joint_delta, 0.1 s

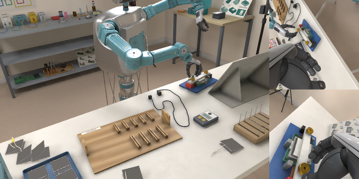R joints 74 28 -74 85 70 -57 3, 552 -60 95, 0 1 -100, 63 77 0, 34, tips 15 22 125, 24 72 125, 7 71 125. L joints 122 75 -105 107 102 -63 -78, 496 368 271, 61 29 -73, 0 93 36, 22, tips 15 -28 124, 24 -65 125, 7 -66 125. Torso joints 387. Base. Camera 959 -1382 785, -47 73 -50, 86 51 -6

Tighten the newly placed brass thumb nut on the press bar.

R499494508473561498390499t500500499i500500500m500500500 L500500500500500500500499t500500500i500501500m500501500
